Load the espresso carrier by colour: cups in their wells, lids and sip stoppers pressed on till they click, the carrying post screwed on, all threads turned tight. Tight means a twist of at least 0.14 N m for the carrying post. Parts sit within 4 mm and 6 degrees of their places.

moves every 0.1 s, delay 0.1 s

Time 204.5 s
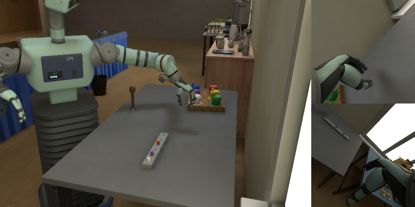C521 R380591458500600500589500454081t513490603i518589604m503590605e292574487 L529610538500600500403500523029t513481605i520440606m505440605e508579620

L466498457
L466501457
L467508458
L468517461
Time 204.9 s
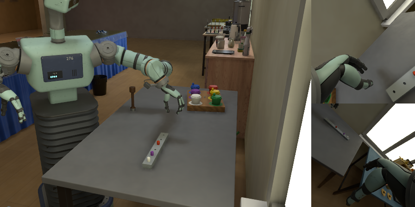C521 R379591458500600500589500454081t513490603i518589604m503590605e292574487 L515611518500600500403500523029t513481605i520440606m505440605e507583598

L471526465e482524461
L476531470
L481532477
L487526485
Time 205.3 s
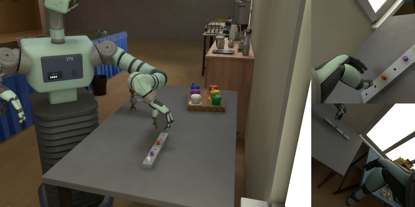C521 R379591458500600500589500454081t513490603i518589604m503590605e292574487 L503623503500600501403500523029t513481605i520440606m505440605e500592581

L494517494
L498509499
hold
hold
